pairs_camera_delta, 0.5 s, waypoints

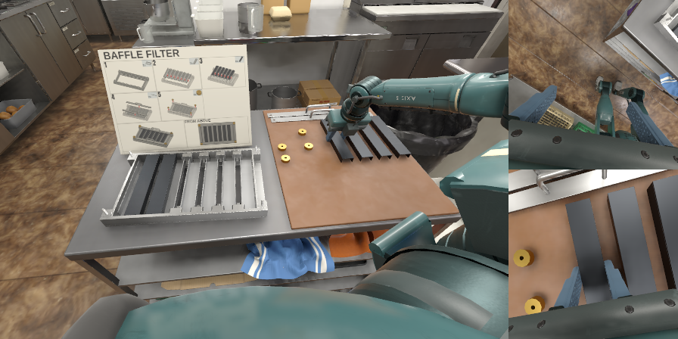R 269 -107 752, -4 40 92, 99 -8 7, 36. L -394 142 214, -1 70 72, 87 -36 35, 110. Base. Head -30 46. Camera 492, 0 -69 -72

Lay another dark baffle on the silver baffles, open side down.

R: position x=+0 y=-21 z=-21 rotation rx=+0.0 ry=+0.1 rz=+0.0 grip=-36 | L: position x=+0 y=+0 z=+0 | base forward=+0 left=+0 turn_left=+0.0
